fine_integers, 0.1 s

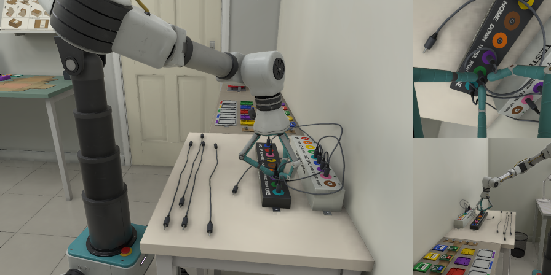R 624 -139 37, 19 3 -98, 97 16 20, 19, tips 0 -16 167, 14 9 168, -13 8 167. Base. Camera 611 -817 426, -24 90 -38, 97 25 0
62421,-13860,3704,19492,22862,2236,1907,0,-1554,16738,1415,891,16771,-1345,778,16750,0,0,0

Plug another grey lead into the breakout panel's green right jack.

62412,-13876,3789,19486,22866,2231,1754,0,-1408,16736,1316,715,16771,-1236,718,16754,4,-9,0
